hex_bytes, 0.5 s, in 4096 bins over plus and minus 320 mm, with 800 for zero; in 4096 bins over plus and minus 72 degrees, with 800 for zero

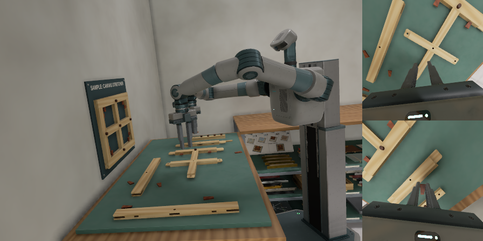R 40 374 1661, -1 100 0, -50 -1 87, 19. L -16 340 1224, 0 100 0, 86 0 52, 33. Base. Camera 1314, -2 17 98, 99 12 0

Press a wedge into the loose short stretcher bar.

7BE5308ED7FF7FB400FFF7FD7FF800800800800BE0800800800
